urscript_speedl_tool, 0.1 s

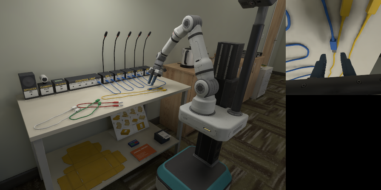R 78 442 1315, -34 91 -25, 59 0 -81, 31. Base. Camera 1301, 1 38 92, 100 -3 0

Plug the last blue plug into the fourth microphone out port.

speedl(in_tool([0.016, 0.002, 0.018, -0.43, 0.01, 0.09]), a=5)
rq_move(184)
set_base([0.000, 0.000, 0.00])
